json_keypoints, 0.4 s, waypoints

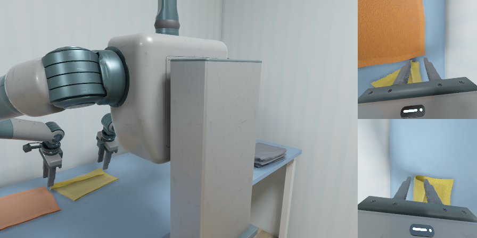R 678 -122 59, 41 -1 -91, -91 0 -41, 46. L 678 140 58, 42 0 -91, 91 0 42, 45. Base. Camera -443 455 563, 69 -69 -22, -71 -71 1
{"right": {"points": [628.3, -120.9, 167.9, 707.7, -121.7, 72.1, 647.6, -121.6, 45.0]}, "left": {"points": [627.9, 139.0, 167.3, 707.5, 139.4, 71.7, 648.0, 139.6, 44.6]}, "base": [0.0, 0.0, 0.000]}

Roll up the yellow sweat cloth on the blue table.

{"right": {"points": [666.2, -107.9, 179.1, 714.8, -108.4, 63.3, 641.3, -108.0, 56.0]}, "left": {"points": [666.1, 125.2, 178.4, 715.3, 125.4, 62.8, 641.3, 125.7, 55.3]}, "base": [-0.1, -0.2, 0.000]}
